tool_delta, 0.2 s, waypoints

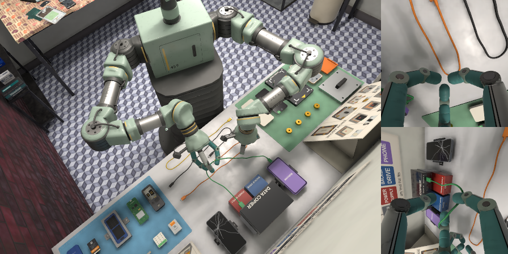R -37 914 331, 40 69 -60, -7 68 73, 33, tips 0 -24 147, 21 12 146, -22 13 146. L 103 1030 464, 0 100 0, -70 0 71, 13, tips 0 15 133, 12 -7 132, -12 -7 133. Base. Camera 1873, -11 87 48, 99 12 0

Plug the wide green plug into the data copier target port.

R505513476495500522499t500500500i500500500m500500500 L500500500500500500501t500500500i500500500m500500500 B500500500
